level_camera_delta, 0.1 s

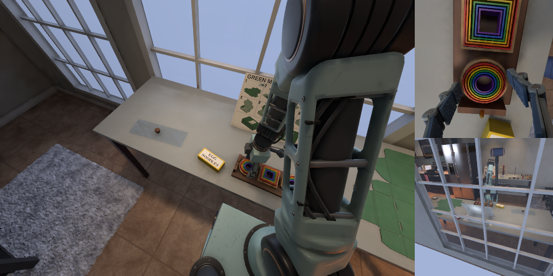R 197 653 299, -1 100 0, -9 0 -100, 85. Base. Camera 710, 0 82 57, 100 0 0

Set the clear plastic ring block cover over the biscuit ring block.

R499491501500495500500 B500500500
